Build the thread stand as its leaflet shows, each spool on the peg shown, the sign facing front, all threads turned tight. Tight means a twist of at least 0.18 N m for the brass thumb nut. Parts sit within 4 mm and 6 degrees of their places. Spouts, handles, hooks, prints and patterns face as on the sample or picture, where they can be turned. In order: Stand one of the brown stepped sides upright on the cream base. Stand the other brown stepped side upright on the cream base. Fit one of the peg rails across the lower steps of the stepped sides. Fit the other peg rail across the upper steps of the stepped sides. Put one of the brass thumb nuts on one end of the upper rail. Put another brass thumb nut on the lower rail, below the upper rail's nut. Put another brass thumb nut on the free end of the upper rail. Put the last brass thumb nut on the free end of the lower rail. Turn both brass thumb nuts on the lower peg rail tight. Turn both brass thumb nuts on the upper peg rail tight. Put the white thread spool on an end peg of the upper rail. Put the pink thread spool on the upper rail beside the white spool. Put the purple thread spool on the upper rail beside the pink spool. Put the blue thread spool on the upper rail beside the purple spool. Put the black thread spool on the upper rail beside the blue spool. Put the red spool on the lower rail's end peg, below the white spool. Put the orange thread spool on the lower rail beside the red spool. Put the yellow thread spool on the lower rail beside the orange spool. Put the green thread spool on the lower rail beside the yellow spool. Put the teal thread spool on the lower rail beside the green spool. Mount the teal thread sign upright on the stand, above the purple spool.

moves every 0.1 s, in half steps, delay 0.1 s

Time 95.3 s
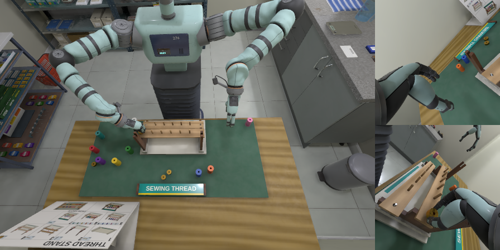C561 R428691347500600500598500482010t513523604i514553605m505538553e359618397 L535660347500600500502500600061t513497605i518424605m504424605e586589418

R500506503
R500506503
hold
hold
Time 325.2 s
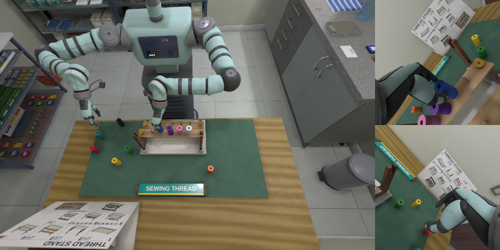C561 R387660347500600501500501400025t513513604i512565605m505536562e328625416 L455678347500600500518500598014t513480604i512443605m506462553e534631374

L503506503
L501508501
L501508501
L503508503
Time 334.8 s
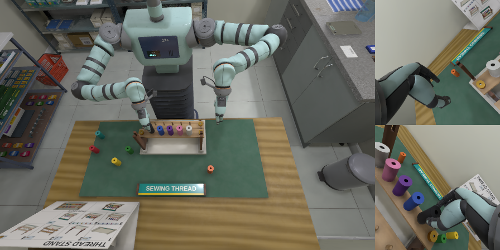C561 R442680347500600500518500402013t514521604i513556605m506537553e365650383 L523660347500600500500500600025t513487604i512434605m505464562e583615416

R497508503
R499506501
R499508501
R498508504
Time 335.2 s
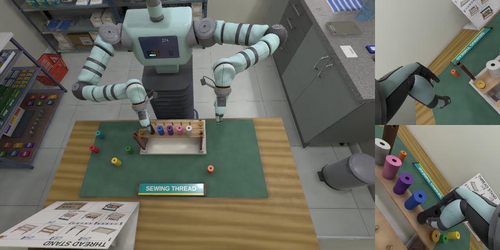C561 R442682347500600500518500402013t514521604i513556605m506537553e365651384 L523660347500600500500500600025t513487604i512434605m505464562e583615416

R498508504
R499508501
R499504501
hold
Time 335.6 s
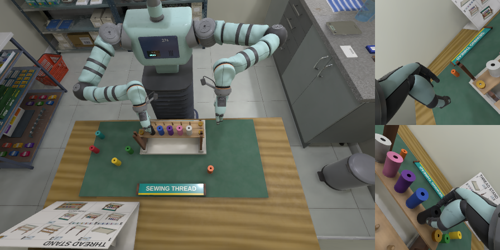C561 R442685347500600500518500402013t514521604i513556605m506537553e365653384 L523660347500600500500500600025t513487604i512434605m505464562e583615416

hold
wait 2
R497498503
R494498503
hold
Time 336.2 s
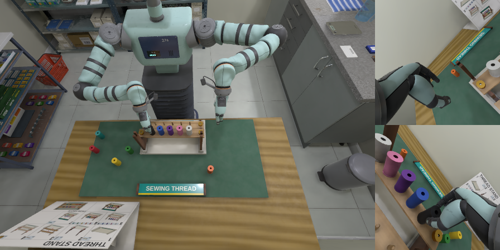C561 R442685347500600500518500402013t514521604i513556605m506537553e365653384 L523660347500600500500500600025t513487604i512434605m505464562e583615416

hold
R499498501500502500500t501514496i502486495
R499498501500504500500t500505499i500495499
R497496503t500499500i500501500
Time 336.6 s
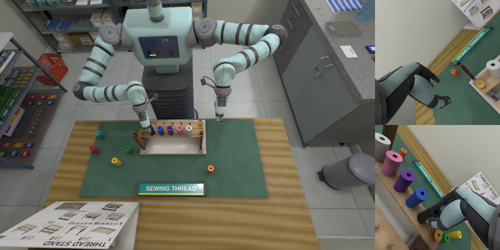C561 R442685347500600500517500401013t514521604i514556605m506537553e365653384 L523660347500600500500500600025t513487604i512434605m505464562e583615416

R497496503500498500500t500499500i500501500
R499496501t500498500i500502500
Rt500498500i500502500
Rt500495500i500506500m500500501
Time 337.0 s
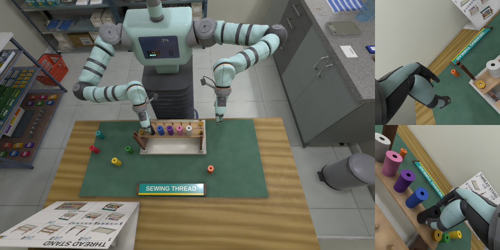C561 R442684347500600500517500401017t514518604i513558606m506537553e365653384 L523660347500600500500500600025t513487604i512434605m505464562e583615416

Rt499494500i500507500m500499505
Rm500498506
R498494504t499499500i500502500m500499506
R497478503t499495500i499506500m500500505
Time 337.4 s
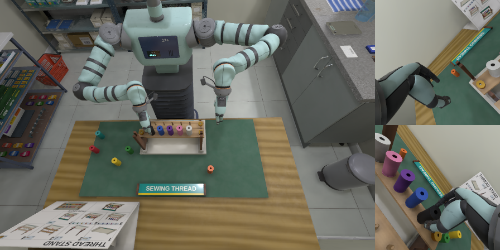C561 R442684347500600500517500401025t514513604i513565606m506536558e365653384 L523660347500600500500500600025t513487604i512434605m505464562e583615416

R496458501t499494500i499507500
R490438501
R476426498
R451430495500498500500
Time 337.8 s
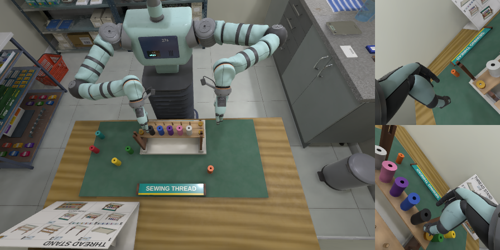C561 R440674347500600500517500402033t513508604i512571606m506536562e364647383 L523660347500600500500500600025t513487604i512434605m505464562e583615416

R428444491
R411468488500498500500m500500501e438492540
R404492486500498500500
R403510488499498501500
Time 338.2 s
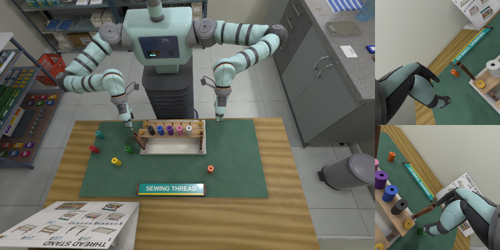C561 R424665344501600500519500402034t512507604i512572606m506536562e352640388 L523660347500600500500500600025t513487604i512434605m505464562e583615416

R404522486499496501500
R407528487
R408530488500498500500
R410532487e462516559
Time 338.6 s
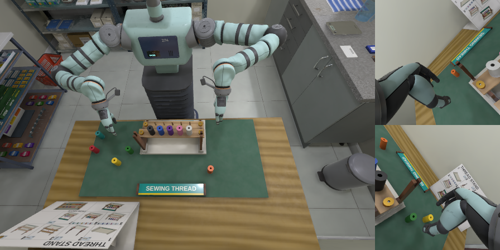C561 R403670341501600500521500402034t512507604i512572606m505536563e338643402 L523660347500600500500500600025t513487604i512434605m505464562e583615416

R410536487501498501500e469516554
R411538488e473510550
R411538488499498501500e479510548
R414542488
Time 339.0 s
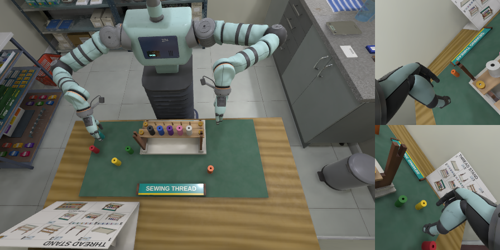C561 R383679338500600501523500403034t512507604i512572606m505536563e331646415 L523660347500600500500500600025t513487604i512434605m505464562e583615416

R417548488499498501500
R421554490
R428556491499498501500
R441556493
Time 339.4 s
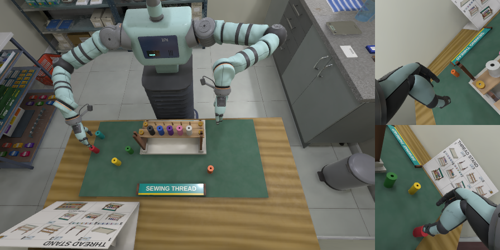C561 R365691335500600500524500403034t512507604i512572606m505536563e328649424 L523660347500600500500500600025t513487604i512434605m505464562e583615416

R456550495500498500500
R475538497
R489526500
R497512503
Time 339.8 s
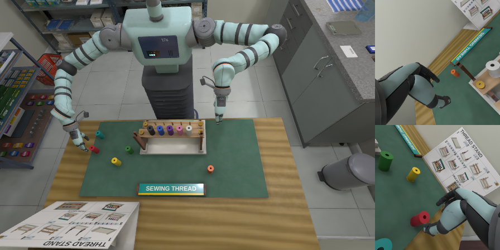C561 R356701333501600500526500403034t512507604i512572606m505536563e328653426 L522660347500600500500500600025t513487604i512434605m505464562e583615416

hold
hold
R501496501
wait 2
R501496501
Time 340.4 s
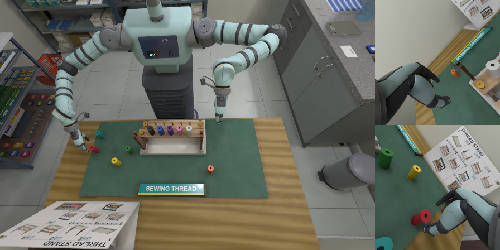C561 R356702333500600500526500403034t512507604i512572606m505536563e329654426 L523660347500600500500500600025t513487604i512434605m505464562e582615416

R503496500
hold
hold
R501498501t500501500
R503516503t500506500i500495500
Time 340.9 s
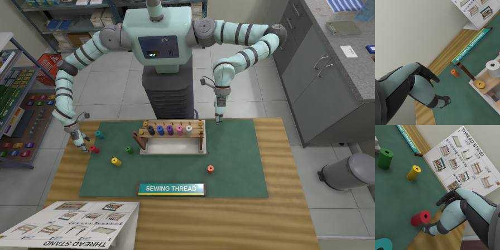C561 R356702333500600500526500403034t512507604i512572606m505536563e329654426 L523660347500600500500500600025t513487604i512434605m505464562e582615416

R503534503499500501500t500512500i500489500
R501538501t500512500
R501534501t500511500i500488500
R500522503t500508500i500494500
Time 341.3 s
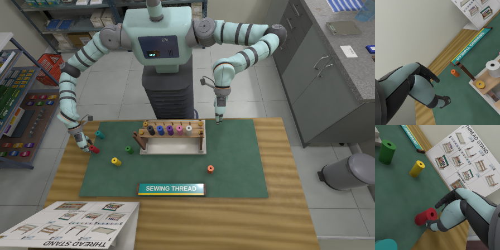C561 R356710333500600500526500403019t512517605i512562606m506536563e330658426 L523660347500600500500500600025t513487604i512434605m505464562e582615416

R501510501t500503500i500493500
R501504501i501494499
Rt501508498i502487497m500500498
Rt502517495i503482494m500500497
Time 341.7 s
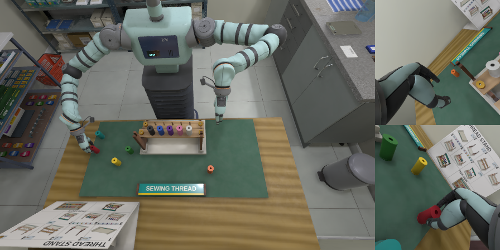C561 R357712333500600499526500403014t512520605i512557606m506536563e331660426 L523660347500600500500500600025t513487604i512434605m505464562e582615416

Rt502519494i503482494
Rt502521493i503480493m500500497
Rt502520494m500500497
R501494504
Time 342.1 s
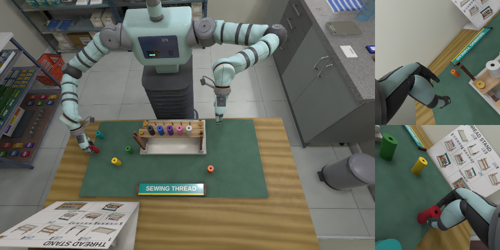C561 R357713333500600500526500403012t513521604i513556605m506536559e331660426 L523660347500600500500500600025t513487604i512434605m505464562e582615416

R511484512500498500500m500500497
R525474518500496500500
R546466528500492500500
R563464540500488500500m500500498
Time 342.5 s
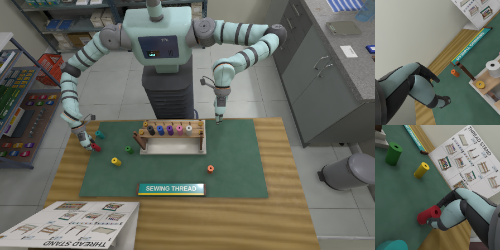C561 R360709335500600499528500404012t513521604i512556605m506536556e330659427 L522660347500600500500500600025t513487604i512434605m505464562e582615416

R575464547501486499500
R582464549501486499500e496496504
R587464550500484500500m500501499e499500499
R588464552501484499500e502500493
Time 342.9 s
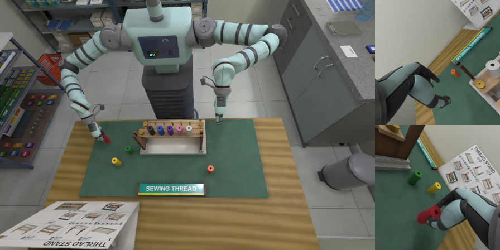C561 R377702345499600499537500407012t513521604i512556605m506536554e328656429 L523660347500600500500500600025t513487604i512434605m505464562e582615416

R586466553501484499500
R585468551501484499500
R587468550501484499500
R588468549501484499500
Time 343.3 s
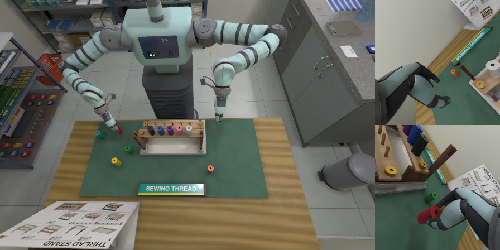C561 R396695356499600500548500412013t513521604i512556605m506537553e329656426 L523660347500600500500500600025t513487604i512434605m505464562e582615416

R591470546501484499500
R592470542501484499500
R592472539500484500500
R595474536500482500500e557522432
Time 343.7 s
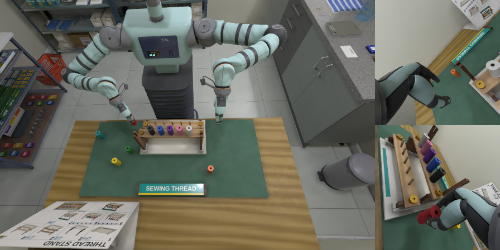C561 R416689366499600500558500419013t513521604i512556605m506537553e335658416 L523660347500600500500500600025t513487604i512434605m505464562e582615416

R598476531501482499500e567522428
R598478525501484499500e574514427
R597480518500484497500e582508430
R599482511499484499500e588506436
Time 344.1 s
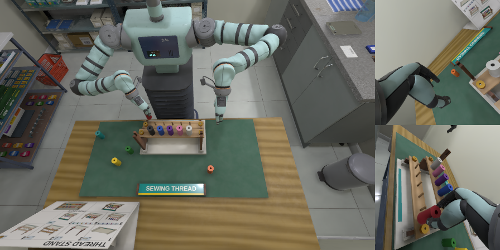C561 R438684371499600500568500427013t513521604i512556605m506537553e350662400 L523660347500600500500500600025t513487604i512434605m505464562e582615416

R600486504500484500500e595504443
R601488495501484499500
R599492488500484497500
R598496484499484499500
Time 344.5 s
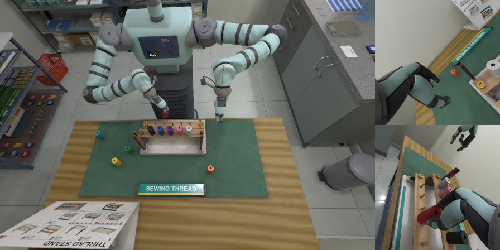C561 R461682371499600500577501436013t513521604i512556605m506537553e370662386 L523660347500600500500500600025t513487604i512434605m505464562e582615416

R598498481499484499500
R594500480500486497500e588504488
R581502483500488497500
R567504486499490499500
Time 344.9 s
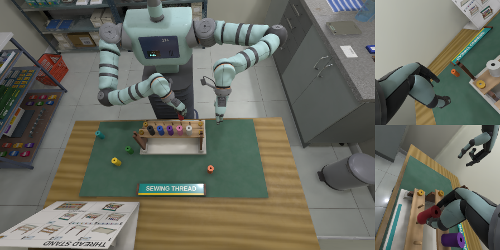C561 R483682367499600501584501445013t513521604i512556605m506537553e391661381 L523660347500600500500500600025t513487604i512434605m505464562e582615416

R546508490497492497500
R524510493
R507506499500498497500
hold
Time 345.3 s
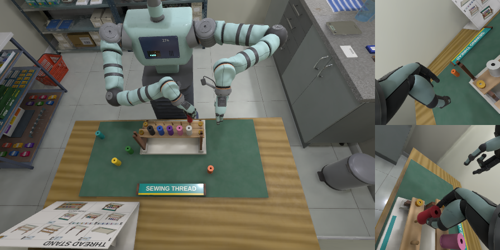C561 R492685365499600500586501449013t513521604i512556605m506537553e401662381 L523660347500600500500500600025t513487604i512434605m505464562e582615416

hold
R497496500
hold
R496498498
R494500497
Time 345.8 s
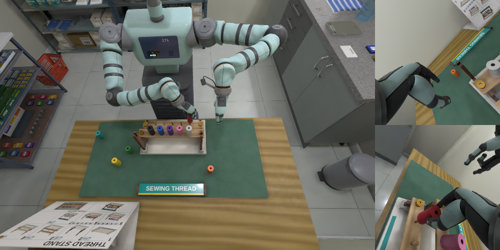C561 R492685365500600500586500450013t513521604i512556605m506537553e401662381 L523660347500600500500500600025t513487604i512434605m505464562e582615416

R496504498
R497506500
R497506503
R497506503
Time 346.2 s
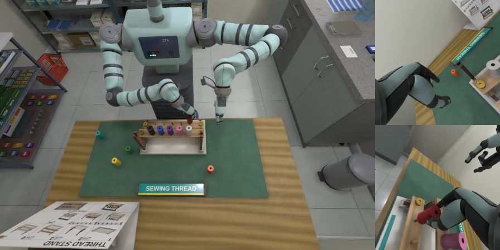C561 R491686364500600500586500450013t513521604i512556605m506537553e400663381 L523660347500600500500500600025t513487604i512434605m505464562e582615416

R499506501
R499508501
R497508503
R497508503
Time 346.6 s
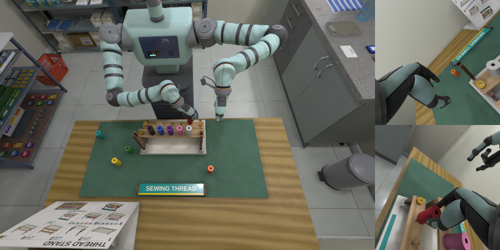C561 R492688364500600500586500450013t513521604i512556605m506537553e400664382 L523660347500600500500500600025t513487604i512434605m505464562e582615416

R497508503
R500506503
R499506501
R497508503
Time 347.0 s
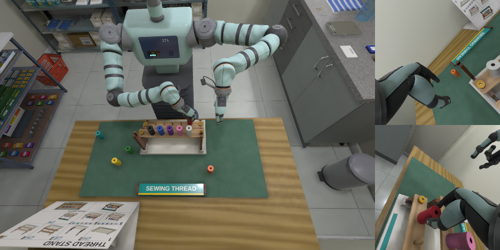C561 R492691364500600500586500450013t513521604i512556605m506537553e400665383 L523660347500600500500500600025t513487604i512434605m505464562e582615416

R497508503
R499508501
R499508501
R497506503
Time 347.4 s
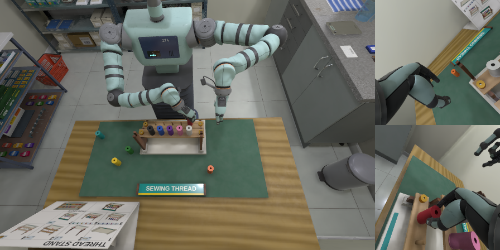C561 R491693364500600500586500450013t513521604i512556605m506537553e400667383 L523660347500600500500500600025t513487604i512434605m505464562e582615416

R497506503
R499506501
hold
hold
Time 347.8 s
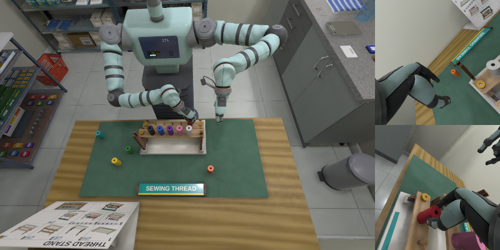C561 R491695364500600500586500450013t513521604i512555605m506537553e400668384 L523660347500600500500500600025t513487604i512434605m505464562e582615416

hold
hold
R497498503
hold
R497498503
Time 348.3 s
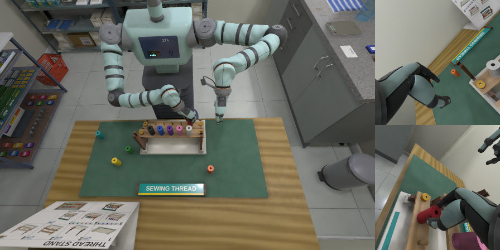C561 R491695364500600500586500450013t513521604i512555605m506537553e399668384 L523660347500600500500500600025t513487604i512434605m505464562e582615416

hold
hold
R496498501500502500500t500510498i502490498
R496496501t500499500i500499500
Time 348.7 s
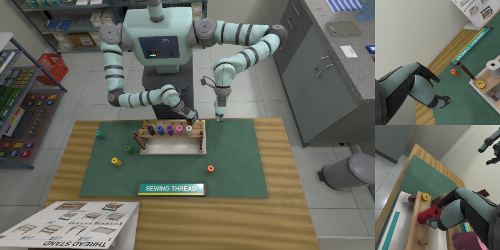C561 R491696364500600500586500450013t513521604i512555605m506537553e399668384 L523660347500600500500500600025t513487604i512434605m505464562e582615416

Ri500501500
R499496501t500498500i500501500
R499496501500498500500t500498500i500502500
Rt500498500i500502500
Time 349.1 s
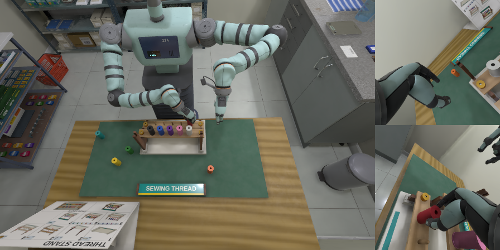C561 R491695364500600500586500449016t513519605i512558606m506537553e399668384 L523660347500600500500500600025t513487604i512434605m505464562e582615416

Rt500493500i500508500m500499503
Rt500495500m500500505
Rm500500505
R497492503m499500505 L497498500500502500500t500503500i500497500
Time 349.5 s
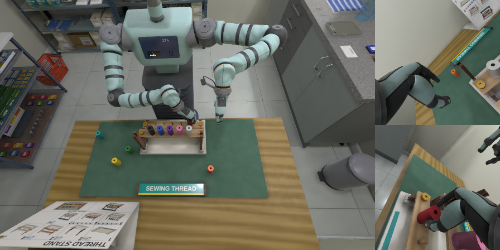C561 R491695364500600500586500450024t513514605i512564606m506537556e399668384 L523660347500600500500500600025t513487604i512434605m505464562e582615416

R497478503m499500504 L496500487500508500500t500506500i500494500
R490460501500502500500 L494508470500516500500
R473444498500508500500m500500502 L491528450500526500500
R455436493500514500500 L489548439499534499500
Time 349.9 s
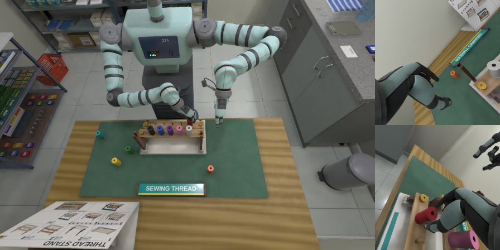C561 R490691364500600500586500449026t513513605i512566606m505537561e399665383 L523661343499600500507500600032t513491604i512430605m505464562e582617414

R434442491500520500500 L489562433497538500500
R415456490500524500500e436484497 L489570430499538501500
R404466486500526500500e426488504 L487572429500538500500
R400474488500528500500e422486508 L487572429497540500500
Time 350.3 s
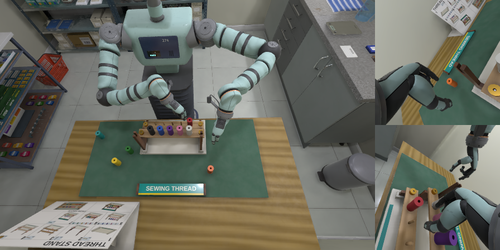C561 R477679362500600500578500437026t513513605i513566606m505537562e388660380 L521675328499600501534499594034t513493604i512429605m505464562e578628405

R400478488501528501500e422484511 L487572429497540500500
R401478486501528501500e422480517 L489570433497538500500
R400478485501530501500e422478522 L490564440497532500500
R398478486501530501500 L491554453497526500500
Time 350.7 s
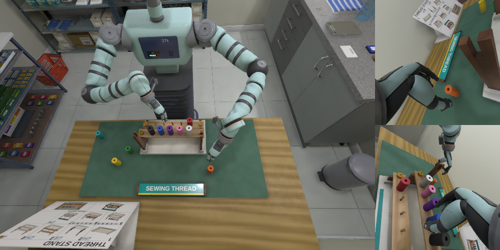C561 R455674358501600500563499422026t513513605i513566606m505537562e371656383 L518691312499600501560500580034t513493604i512429605m505464562e567641394

R400478488499528501500 L492542472497518500500
R400478488499528501500 L496530487499508499500
R401476489501528501500 L497514497499502499500
R403478488501528501500e437476544
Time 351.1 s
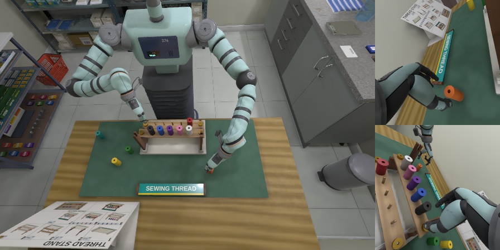C561 R433670355500600499545499411026t513513605i513566606m505537562e354650390 L517702304499600501571500571034t513493604i512429605m505464562e557649388

R403478485500530500500e442478547 L500496503
R403478485500530500500e447476548
R403478488501528501500
R404478486500528503500
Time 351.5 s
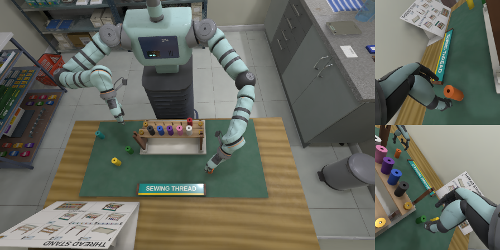C561 R412665351501600500524500403026t513513605i513566606m505537562e340645401 L517702304500600500571500571034t513493604i512429605m505464562e557649388

R414480488499526501500
R427482490499522501500
R444484493500516500500
R460488496501512501500
